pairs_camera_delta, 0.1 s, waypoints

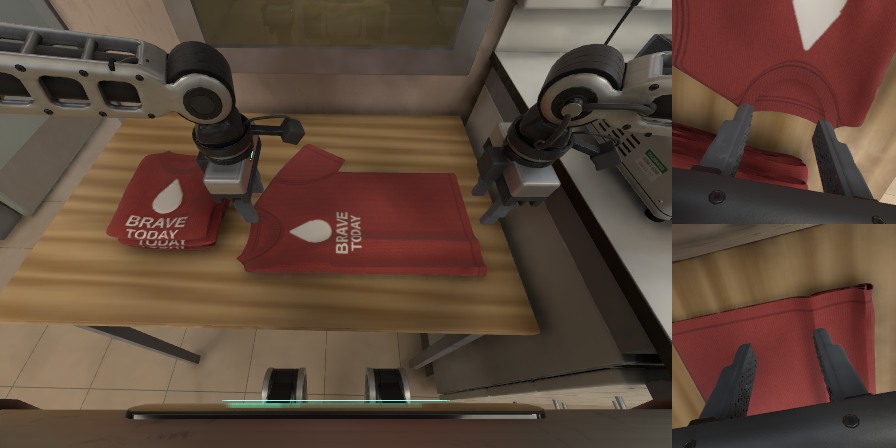R 248 -34 463, 0 51 86, -1 86 -51, 47. L -138 -38 467, 0 51 86, -1 86 -51, 50. Base. Head 0 56. Camera 1200, 0 -56 -83

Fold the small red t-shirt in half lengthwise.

R: position x=-1 y=-25 z=+15 rotation rx=+0.5 ry=+0.1 rz=+0.0 grip=+4 | L: position x=+0 y=-25 z=+14 rotation rx=+0.6 ry=+0.0 rz=+0.2 | head pan=-0.1 tilt=-0.1
